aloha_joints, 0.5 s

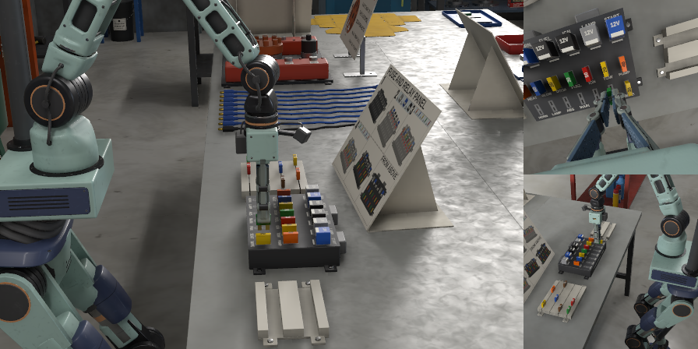R joints 13 24 1 120 -1 36 -12, 429 -91 897, -1 0 -100, -1 -100 0, 8. Torso joints 351. Base. Camera 387 -1618 1558, 2 93 -36, 100 -4 -3
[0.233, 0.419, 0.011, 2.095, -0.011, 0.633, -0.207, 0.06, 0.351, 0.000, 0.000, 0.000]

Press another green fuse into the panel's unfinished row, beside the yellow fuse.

[0.238, 0.450, 0.010, 2.104, -0.011, 0.593, -0.214, 0.00, 0.351, 0.000, 0.000, 0.000]
